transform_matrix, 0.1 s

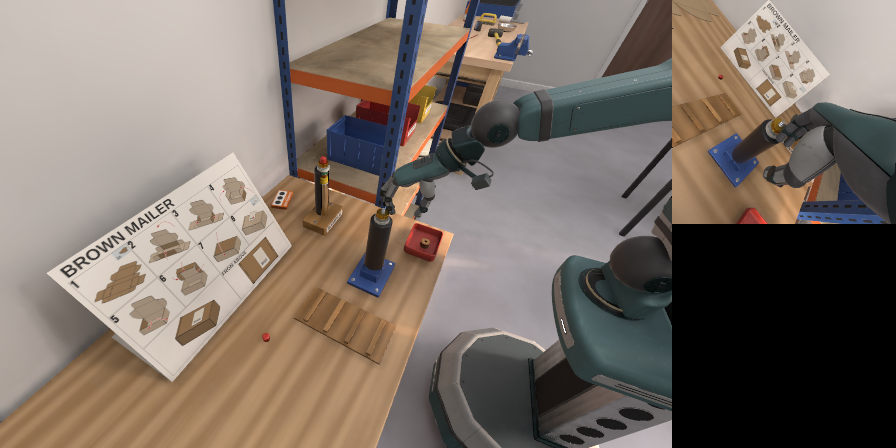R 556 76 1008, 0 0 -100, 99 12 0, 41, tips 15 18 124, 23 72 125, 6 75 126. Base. Camera 525 598 1440, 24 -68 -70, -93 -36 3
matrix: -0.122 0.993 0.001 0.556 0.993 0.122 0.002 0.076 0.002 0.001 -1.000 1.008; gripper: 0.041; thumb: 0.015 0.018 0.124; index: 0.023 0.072 0.125; middle: 0.006 0.075 0.126
base: 0.000 0.000 0.000

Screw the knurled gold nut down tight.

matrix: -0.148 0.989 0.001 0.553 0.989 0.148 0.002 0.092 0.002 0.001 -1.000 1.006; gripper: 0.043; thumb: 0.015 0.017 0.124; index: 0.024 0.076 0.126; middle: 0.006 0.076 0.126
